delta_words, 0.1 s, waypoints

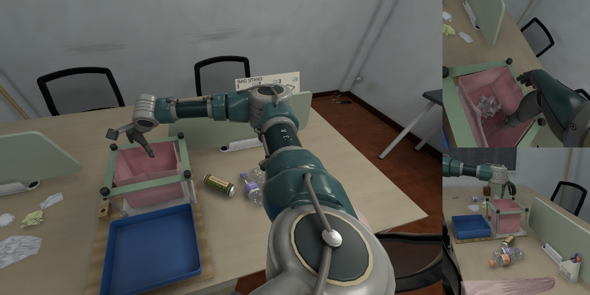R -290 486 485, -1 100 1, -77 -1 64, 96, tips 15 -12 123, 21 106 124, 4 106 125, -13 106 122, -28 101 104. Base. Head -50 45. Camera 1512, 0 71 70, 100 0 0

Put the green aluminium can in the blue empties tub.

R right 9 up 2 near 1 tipaway 0 close 8t500509501i500491501m500495500r500495500l500500500 B500500500 E500500
